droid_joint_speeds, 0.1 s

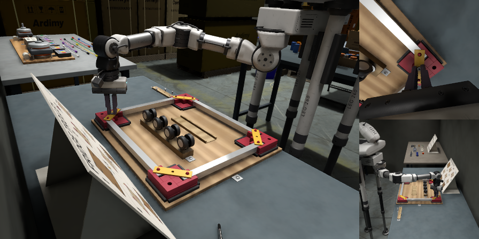R joints 43 99 -94 77 -81 88 140, 843 -42 47, 0 0 -100, 96 -28 0, 9. Torso joints 558. Base. Camera 917 778 420, -34 -83 -45, -93 36 5

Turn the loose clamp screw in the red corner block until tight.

[0.00, 0.01, -0.01, 0.00, 0.00, -0.01, 0.24, 1.00, -0.001, 0.000, 0.000, 0.00]
